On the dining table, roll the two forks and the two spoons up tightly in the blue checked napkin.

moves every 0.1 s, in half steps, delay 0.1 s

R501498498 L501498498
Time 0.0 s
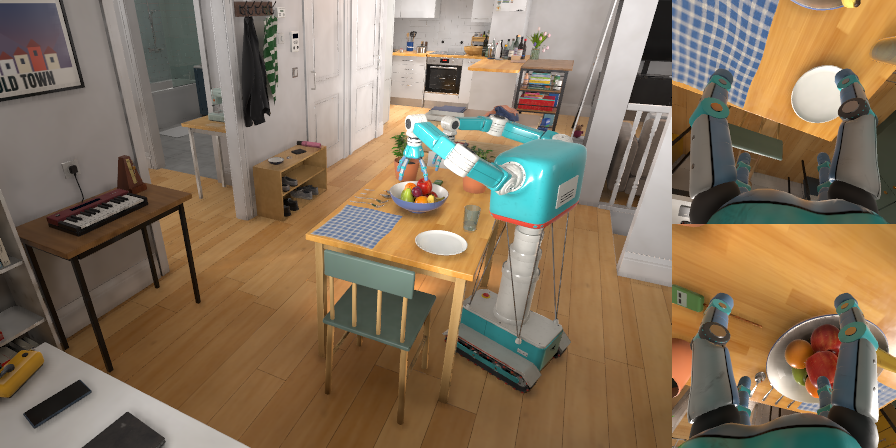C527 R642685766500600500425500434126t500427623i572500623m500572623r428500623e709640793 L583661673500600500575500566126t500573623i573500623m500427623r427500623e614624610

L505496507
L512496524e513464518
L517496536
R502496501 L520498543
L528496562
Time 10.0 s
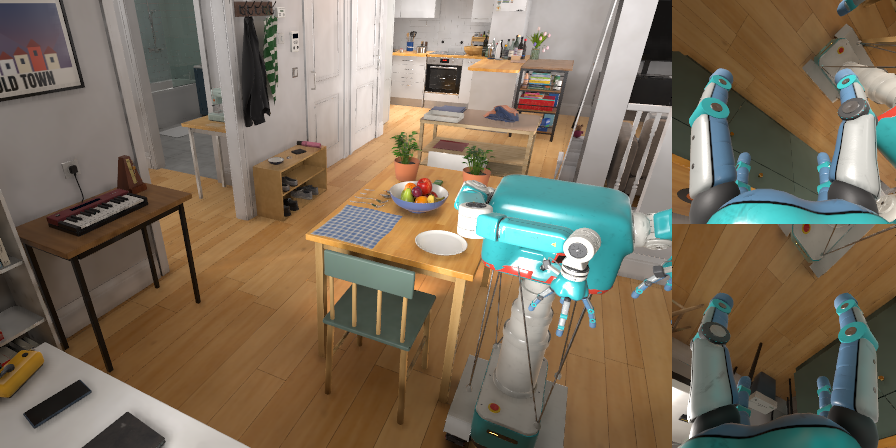C527 R650685470500600500588500452126t500427623i572500623m500572623r428500623e604640525 L702660450501600501412500548126t500573623i573500623m500427623r427500623e767608482

hold
B502553473
B504552487
R506498501500500500500 B509551488
B515551469
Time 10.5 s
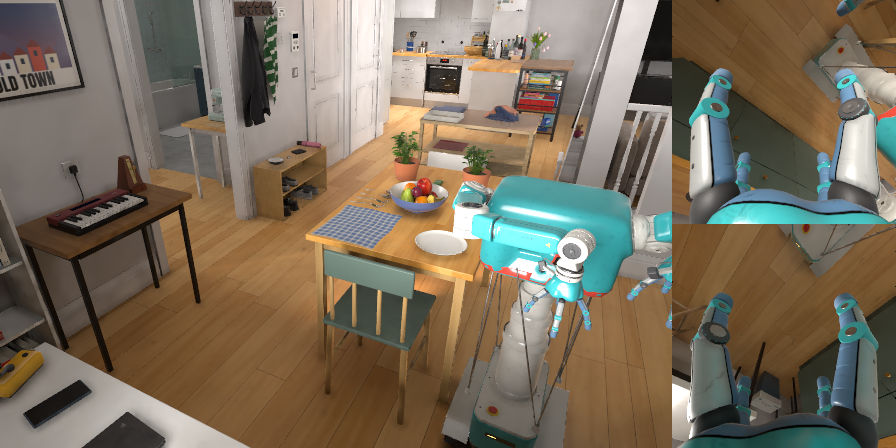C527 R647684468500600500587500450126t500427623i572500623m500572623r428500623e600640523 L698659446500600500414500550126t500573623i573500623m500427623r427500623e763608476

R495498502 B520551458
B524549448
L502496501 B528547441
L497498501 B532545437
R496498500 B537543432
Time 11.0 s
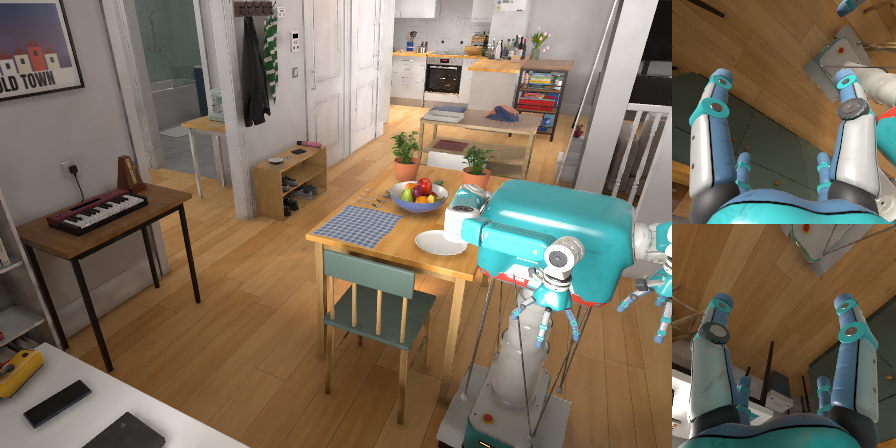C527 R633685459500600500583500444126t500427623i572500623m500572623r428500623e592640517 L682659434500600501417500556126t500573623i573500623m500427623r427500623e751608461

B541540427
L498498499 B545537423
B548534420
Le500506496 B551531417
R499498502 B554527414
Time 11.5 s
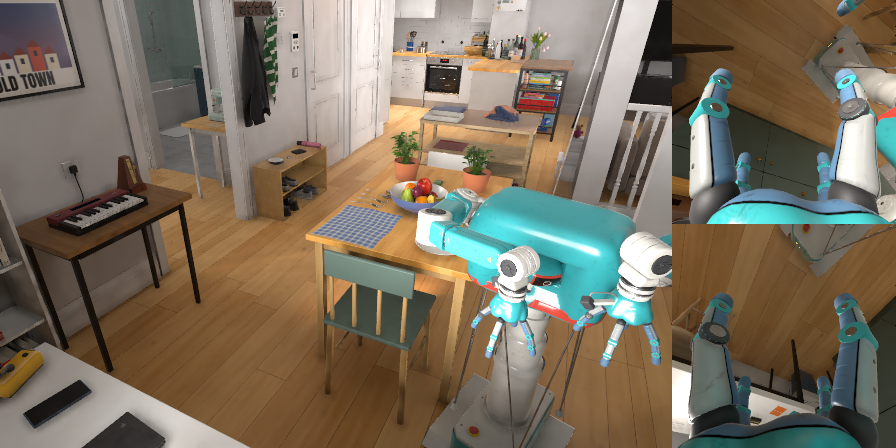C527 R601685449500600500571500430126t500427623i572500623m500572623r428500623e572640514 L645659416501600501429500570126t500573623i573500623m500427623r427500623e720608431

B557523411
L497498501 B561519408
B564515405
L497500501 B565511403
B569506403
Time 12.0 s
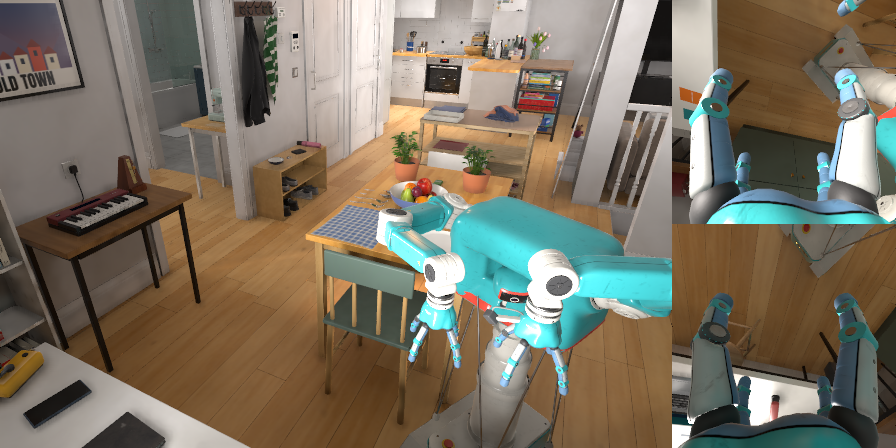C527 R557685444500600500553500415126t500427623i572500623m500572623r428500623e544640514 L592660401501600500447500585126t500573623i573500623m500427623r427500623e670609399

R499498502 B571502402
L497498501 B572498399
B574493403
B575490413
R499498502 B576487423
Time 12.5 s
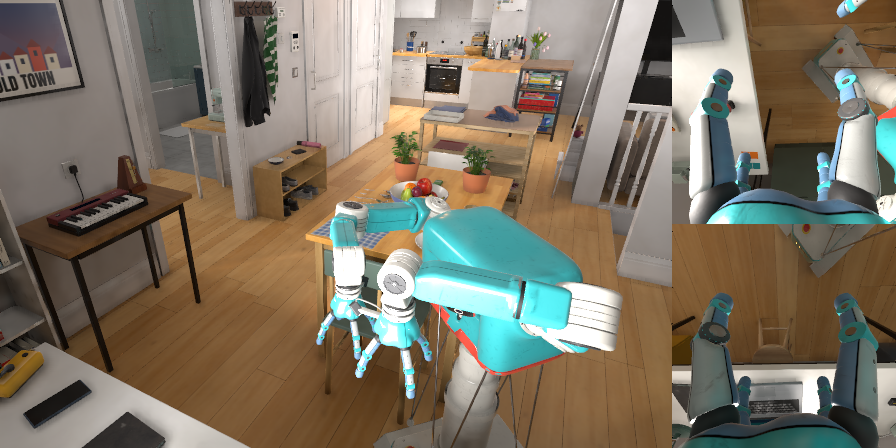C527 R499685459500600500521500402126t500427623i572500623m500572623r428500623e508640530 L517660407501600500480500598126t500573623i573500623m500427623r427500623e582609377

B576485436
B575484448
R501498498 L503498499 B573483455
B572481457
B569480457
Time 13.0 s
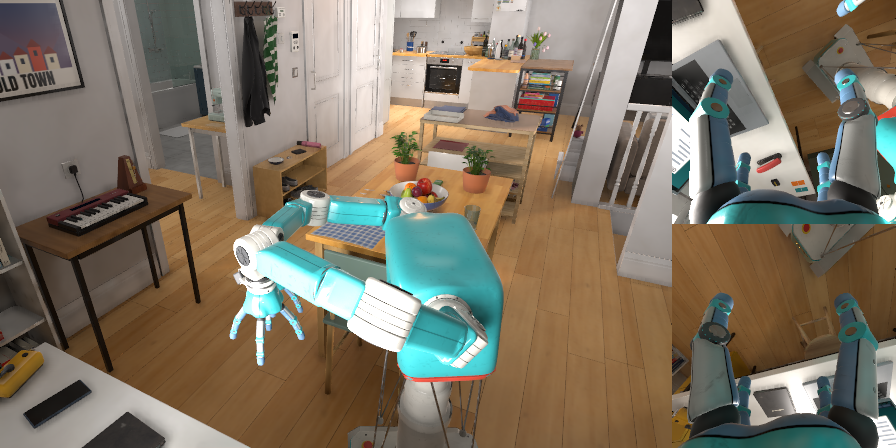C527 R456684482500600500494500400126t500427623i572500623m500572623r428500623e486640547 L460659427501600500506500600126t500573623i573500623m500427623r427500623e522609381

B567479458
B563477463
B560476466
B556475468
B554473471
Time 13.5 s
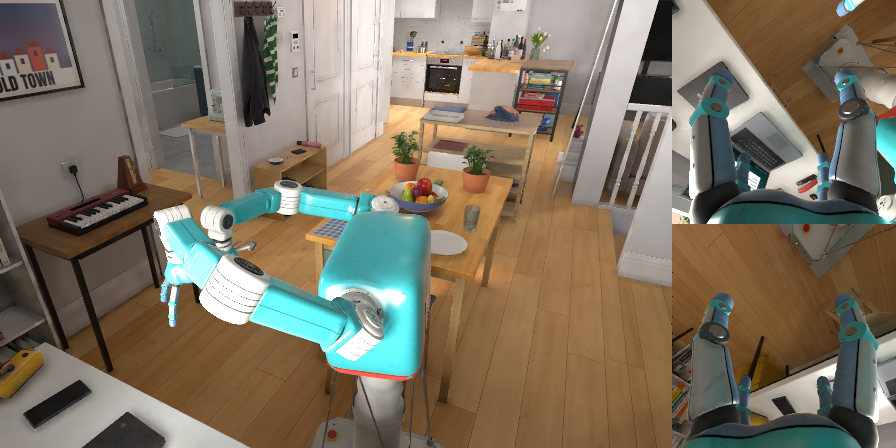C527 R420685512500600500472500404126t500427623i572500623m500572623r428500623e464640568 L412660457501600500528500596126t500573623i573500623m500427623r427500623e460609398

B549472474
B544471478
B539470483
B535469488
B530468492
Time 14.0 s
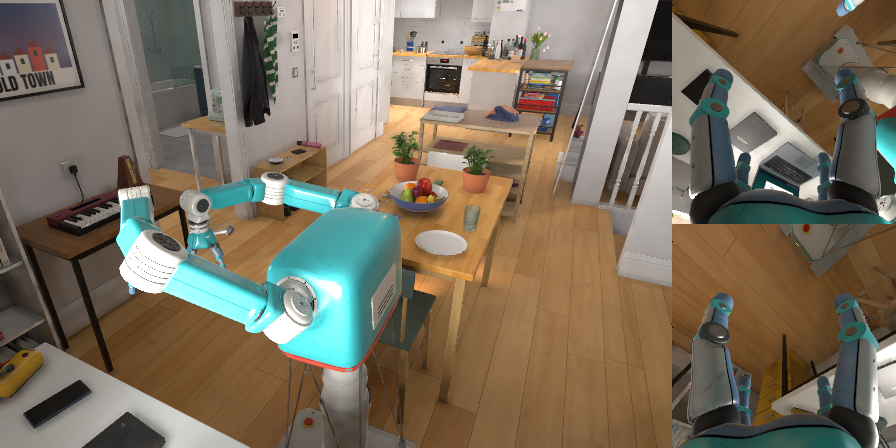C527 R399685538500600500456500410126t500427623i572500623m500572623r428500623e451640587 L381660486501600500544500590126t500573623i573500623m500427623r427500623e417609420

L504496497 B526467495
B521466501
B516465506
B511465510
L504496497 B506464515
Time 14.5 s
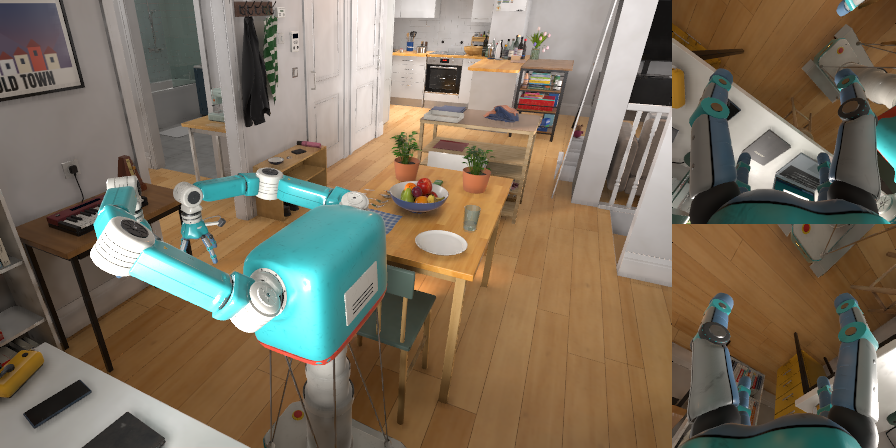C527 R390685552500600500449500414126t500427623i572500623m500572623r428500623e446640597 L368660502501600499552500586126t500573623i573500623m500427623r427500623e397609435

B504464518
R503496495 B508465513
B518465507
B530466515
B540467520
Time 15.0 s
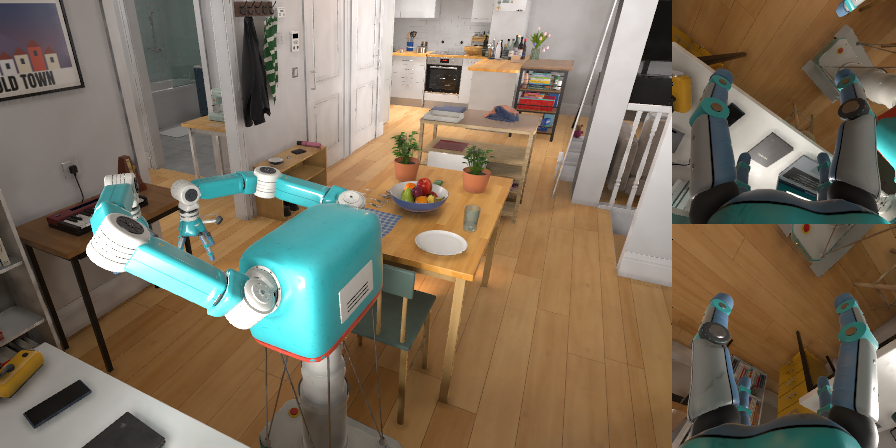C527 R385684556500600500448500415126t500427623i572500623m500572623r428500623e442640601 L363659506500600500552500585126t500573623i573500623m500427623r427500623e391609438

B550468522
B557469522
B562470522
L498500499 B566471522
B568472523
